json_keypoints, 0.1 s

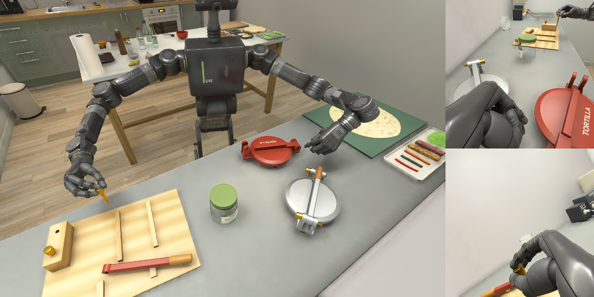R 656 -419 1107, 56 80 -23, 81 -47 34, 8, tips 15 33 124, 24 52 124, 6 62 125, -10 43 56, -22 42 51. L 529 296 1054, -38 -43 -82, -75 66 0, 0, tips 21 -44 80, 18 -48 125, 6 -44 74, -10 -40 66, -22 -38 60. Base. Camera 1068 -107 1593, -73 10 -68, 14 99 -1
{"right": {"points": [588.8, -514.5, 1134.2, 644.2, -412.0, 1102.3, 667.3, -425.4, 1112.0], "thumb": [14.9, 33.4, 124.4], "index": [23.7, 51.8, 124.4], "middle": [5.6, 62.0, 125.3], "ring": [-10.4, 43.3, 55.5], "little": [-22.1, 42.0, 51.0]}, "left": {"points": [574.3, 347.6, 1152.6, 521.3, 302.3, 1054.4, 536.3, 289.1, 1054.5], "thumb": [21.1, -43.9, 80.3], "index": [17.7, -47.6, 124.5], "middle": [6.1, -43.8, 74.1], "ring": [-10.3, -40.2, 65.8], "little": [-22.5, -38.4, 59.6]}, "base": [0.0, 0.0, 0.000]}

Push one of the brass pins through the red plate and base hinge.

{"right": {"points": [589.1, -515.4, 1133.4, 648.0, -414.8, 1103.1, 664.3, -424.2, 1109.9], "thumb": [15.0, 41.8, 122.2], "index": [23.2, 50.6, 124.7], "middle": [6.1, 54.3, 122.5], "ring": [-10.6, 43.6, 55.3], "little": [-21.6, 41.8, 51.2]}, "left": {"points": [574.8, 346.5, 1152.9, 521.7, 301.5, 1054.6, 536.7, 288.2, 1054.7], "thumb": [21.7, -44.7, 81.0], "index": [17.7, -47.6, 124.7], "middle": [6.1, -43.8, 74.0], "ring": [-10.3, -40.2, 65.7]}, "base": [-14.7, 35.5, 0.002]}
